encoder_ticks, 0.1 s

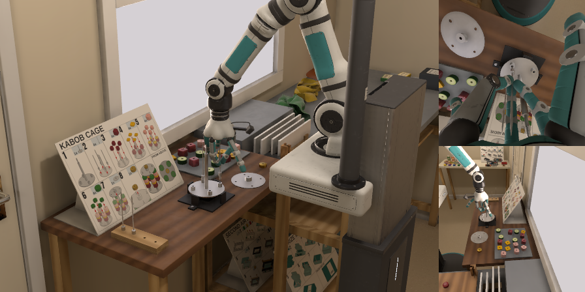R joints -6 13 132 0 35 -49, 439 43 994, 0 0 -100, 57 82 0, 1, tips 0 -8 146, 108 -35 133, 6 7 147, -5 6 147, -107 -35 135. Torso joints 754. Base. Camera -640 1687 1918, 50 -76 -41, -84 -55 0
1975,2198,3550,2046,2445,1496,1,0,-8,146,108,-35,133,6,7,147,-5,6,147,-107,-35,135,754,0,0,2048

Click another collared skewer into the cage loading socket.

1976,2210,3547,2046,2436,1495,0,0,-7,146,108,-34,133,5,6,146,-4,4,146,-109,-36,132,754,0,0,2048
